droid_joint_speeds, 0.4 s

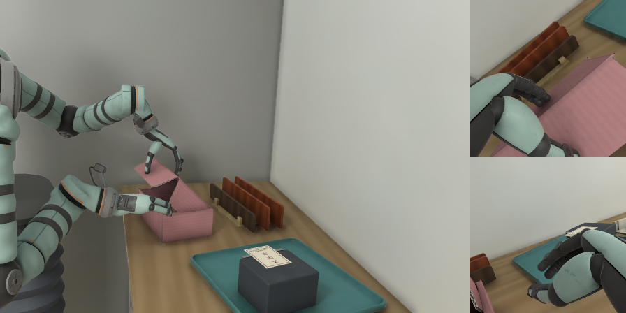R joints -4 20 -49 125 -36 -88 158, 376 -123 967, 83 32 -45, 45 -87 20, 18, tips 13 24 105, 18 55 105, 4 54 105. L joints 48 30 -45 112 74 -115 103, 443 46 1006, -16 -13 -98, -99 8 15, 68, tips 13 0 105, 17 -78 105, 3 -83 105. Torso joints 341. Base. Camera -22 -1098 1371, 50 83 -25, 86 -50 5

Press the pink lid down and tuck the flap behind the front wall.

[0.00, 0.00, 0.00, 0.00, 0.00, 0.00, 0.00, 0.77, 0.000, 0.000, 0.000, 0.000, 0.000, 0.000, 0.000, 0.000, 0.000, -0.07, 0.01, -0.03, 0.08, -0.22, 0.09, -0.04, 0.41, 0.001, -0.004, 0.000, 0.000, 0.008, 0.001, 0.000, 0.007, 0.000, 0.000, 0.000, 0.000, 0.000]
